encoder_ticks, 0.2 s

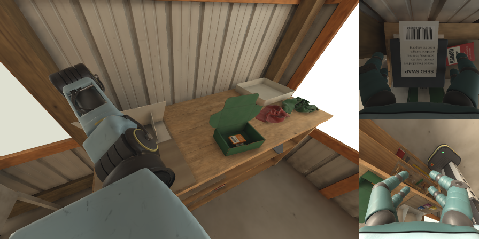R joints 99 55 -88 104 -73 87 16, 463 -180 1117, -2 25 -97, -84 -53 -12, 40, tips 18 -28 131, 19 28 131, -19 28 131, -19 -28 131. L joints 37 115 -119 59 -6 32 -105, -11 825 948, 4 34 -94, 99 -10 0, 112, tips 19 77 125, 19 -75 126, -19 -76 125, -19 76 125. Torso joints 770. Base. Head 60 42. Camera 93 74 1477, 37 64 -67, 87 -50 0
3170,2679,1048,3228,1221,3040,2230,40,18,-28,131,19,28,131,-19,28,131,-19,-28,131,2471,3354,691,2720,1979,2411,853,112,19,77,125,19,-75,126,-19,-76,125,-19,76,125,770,0,0,2048,2732,2525

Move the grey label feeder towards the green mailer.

3170,2679,1048,3228,1221,3040,2230,40,18,-28,131,19,29,131,-19,29,131,-19,-28,131,2466,3352,694,2720,1979,2411,861,112,19,78,124,19,-78,124,-19,-79,123,-19,78,123,770,0,0,2048,2731,2525
